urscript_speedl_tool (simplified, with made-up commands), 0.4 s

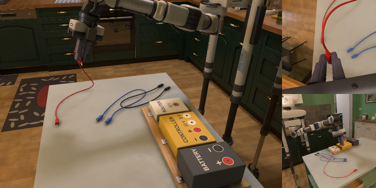R -216 307 815, -30 94 -13, 75 32 58, 13. Base. Camera 544, 0 49 87, 100 0 0

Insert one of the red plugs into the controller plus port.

speedl(in_tool([0.000, 0.000, 0.000, 0.00, 0.00, 0.00]), a=5)
rq_move(255)
set_base([-0.145, -0.112, 0.004])
